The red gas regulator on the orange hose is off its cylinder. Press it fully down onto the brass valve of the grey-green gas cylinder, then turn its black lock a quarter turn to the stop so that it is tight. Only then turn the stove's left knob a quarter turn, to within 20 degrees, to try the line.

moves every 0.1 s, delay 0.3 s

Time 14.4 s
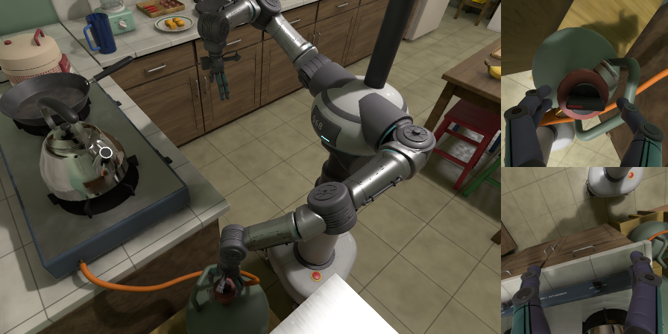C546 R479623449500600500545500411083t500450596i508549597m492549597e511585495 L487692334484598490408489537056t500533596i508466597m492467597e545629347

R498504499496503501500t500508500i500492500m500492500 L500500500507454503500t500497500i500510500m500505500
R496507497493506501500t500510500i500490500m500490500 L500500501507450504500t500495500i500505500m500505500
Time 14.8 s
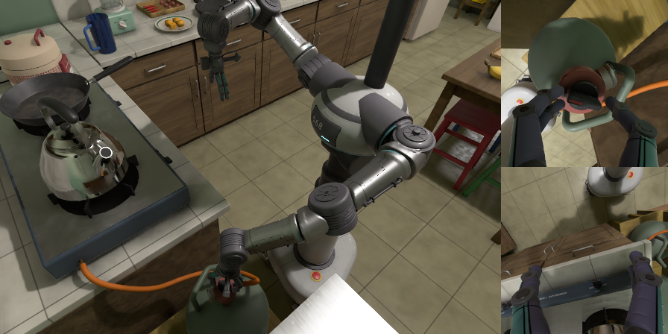C546 R479623449500600499544499410083t500452596i508547597m492547597e511586495 L487691334485599494401485504038t500526596i508476597m492478597e545629348

R492513496487510502500t500507500i500489500m500489500 L500499500508453503500t500495500m500502500
R495509497492506501500t500505500i500489500m500489500e502503506 L500500499505471502500t500495499i500505499m500503499
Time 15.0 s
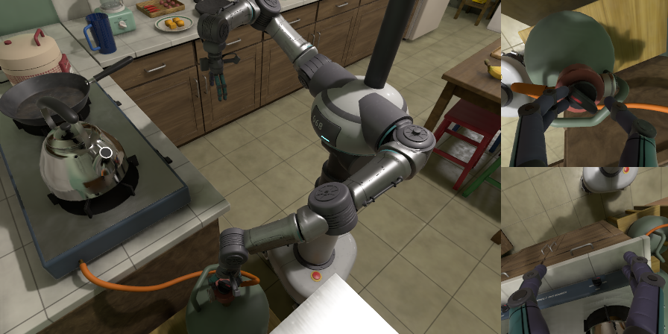C546 R478625448499600494540495409072t500458596i508541597m492541597e511587496 L487691334484599493407483466033t500524596i508480597m492480597e545629348

Rt500505500i500489500m500489500e505492499 L500500500502490501500t500487496i500513497m500510497
Rt500506500i500489500m500489500e507487496 Lt500498500i500502500m500500499
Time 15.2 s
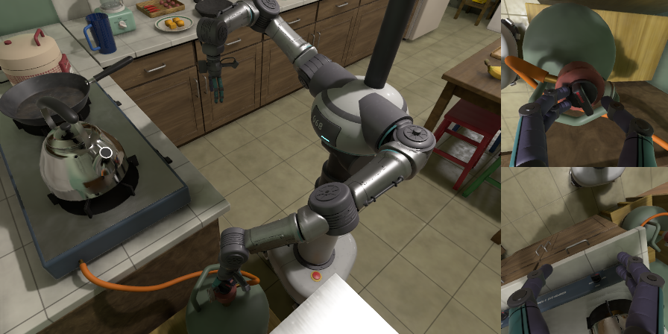C546 R475628447497598482531484406057t500465596i508533597m492533597e510591500 L487691334484598493433484427028t500521596i508481597m492483597e545628348

R500499500500501501500t500507500i500495500m500495500e507487495 L500499500500499500500i500499501m500499501
R497504499495505501500t500508500i500495500m500495500 L500500500501494500500t500501502i500499502m500500502
